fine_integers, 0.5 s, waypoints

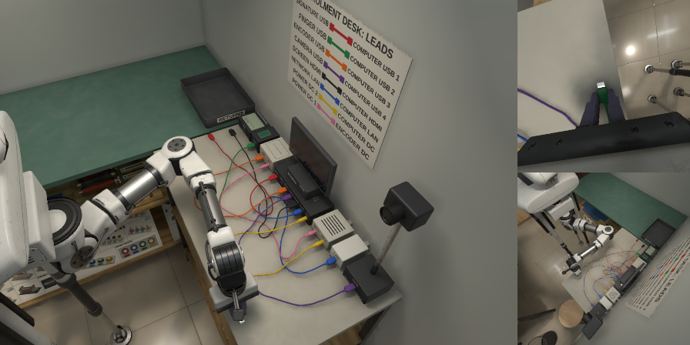R 561 -261 14, 0 -18 -98, -100 2 0, 16. Base. Camera 444 -601 976, 30 59 -75, 89 -45 1
56096,-26124,1361,21084,-21421,1899,1576,0,0,0

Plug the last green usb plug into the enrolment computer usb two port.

58225,-23456,5187,22436,-20115,2031,0,-4,2,0
